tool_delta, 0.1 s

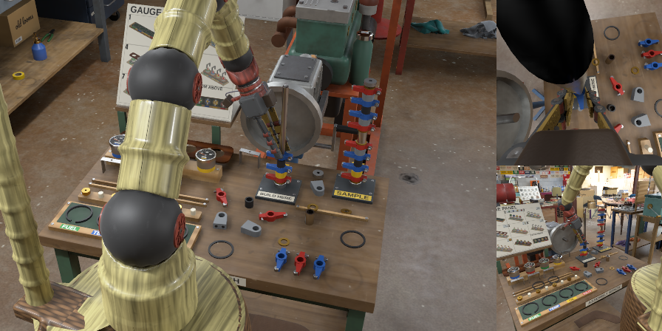R 95 895 1316, 42 90 -14, -33 1 -94, 25. Camera 1806, 1 59 81, 100 -2 0

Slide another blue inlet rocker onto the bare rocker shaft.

R499500501497500506490
